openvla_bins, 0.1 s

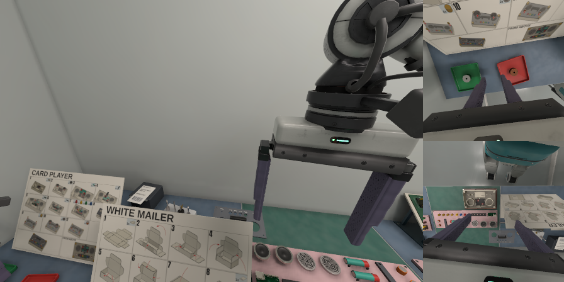R 149 131 240, 0 92 38, -95 -12 28, 128. L -617 382 415, 1 92 38, 99 5 -15, 44. Base. Camera 1391, 0 -93 -38

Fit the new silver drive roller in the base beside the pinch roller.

128 128 128 128 128 128 255 112 127 131 128 128 128 87 128 128 128
